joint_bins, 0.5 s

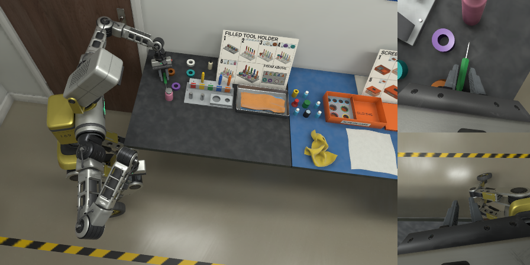R joints 115 95 -75 142 121 -115 -33, 208 -326 182, 0 0 -100, -100 7 0, 25. L joints 108 75 -120 100 -66 64 -76, 424 328 21, 8 -40 -91, -99 3 -10, 25. Torso joints 305. Base. Camera 317 -815 1387, 15 48 -87, 98 -20 6

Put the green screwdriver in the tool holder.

128 128 128 128 128 128 128 57 130 111 126 120 121 146 145 59 128 128 128 128
